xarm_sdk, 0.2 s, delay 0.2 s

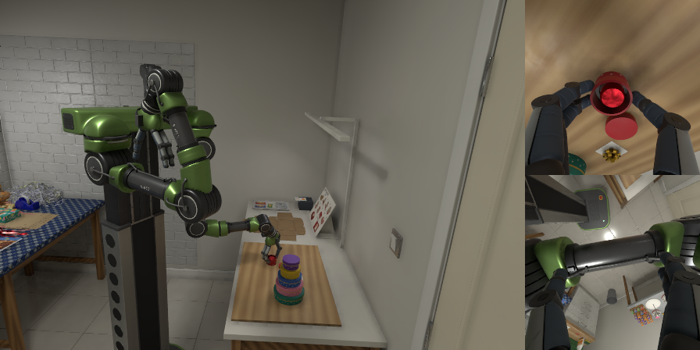R 272 -206 1519, 0 0 -100, 100 0 0, 126, tips 0 -75 146, 12 74 147, -12 74 147. L 315 529 843, 1 0 -100, 34 94 0, 48, tips 0 33 145, 12 -33 146, -12 -33 147. Base. Camera 1042 -834 1742, -49 83 -27, 85 52 4
right.set_servo_cartesian([271.6, -205.5, 1519.2, -179.9, 0.0, 90.0])
right.set_gripper_position(850)
right.move_thumb(0.0, -74.8, 145.6)
right.move_index(11.5, 73.6, 146.7)
right.move_middle(-11.5, 73.6, 146.7)
left.set_servo_cartesian([314.6, 529.4, 843.1, 179.8, 0.5, 160.4])
left.set_gripper_position(327)
left.move_thumb(0.0, 32.6, 145.3)
left.move_index(11.5, -33.2, 146.3)
left.move_middle(-11.5, -32.8, 146.7)
base.move(0.0, 0.0, 0.0)

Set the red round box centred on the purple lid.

right.set_servo_cartesian([271.5, -205.3, 1519.3, -179.9, 0.0, 90.0])
left.set_servo_cartesian([315.4, 528.0, 864.5, 179.9, 0.5, 160.2])
left.set_gripper_position(221)
left.move_thumb(0.0, 22.9, 143.3)
left.move_index(11.5, -25.2, 145.3)
left.move_middle(-11.5, -25.9, 145.7)
base.move(0.0, 0.1, 0.0)
